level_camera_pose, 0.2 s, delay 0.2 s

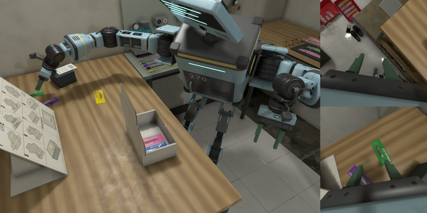R -648 647 979, -60 79 -13, -21 0 98, 62. L 369 587 517, -16 94 -30, -88 0 48, 54. Base. Camera 1550, 0 63 77, 100 1 0
R338662495440579487479500598062 L592647379484594470412500548054 B500500500

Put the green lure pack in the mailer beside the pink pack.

R322665499436576488481500598062
